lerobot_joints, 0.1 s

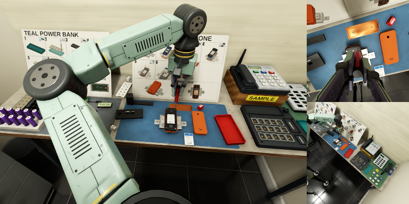R joints -48 104 73 106 71 101 135, 677 -61 945, 1 0 -100, -29 -96 0, 12. Torso joints 588. Base. Head 4 45. Camera 236 5 1320, 70 5 -71, 6 -100 0
{"j1.pos": -47.7, "j2.pos": 104.4, "j3.pos": 73.1, "j4.pos": 105.9, "j5.pos": 71.4, "j6.pos": 101.5, "j7.pos": 134.9, "grip.pos": 10, "t1.pos": 588.1, "forward.pos": 0.0, "left.pos": 0.0, "turn_left.pos": 0.0, "pan.pos": 3.7, "tilt.pos": 45.2}

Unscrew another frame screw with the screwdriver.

{"j1.pos": -47.7, "j2.pos": 104.2, "j3.pos": 73.4, "j4.pos": 105.8, "j5.pos": 71.4, "j6.pos": 101.4, "j7.pos": 134.9, "grip.pos": 0, "t1.pos": 587.9, "forward.pos": -0.1, "left.pos": -0.2, "turn_left.pos": 0.0, "pan.pos": 3.6, "tilt.pos": 45.2}
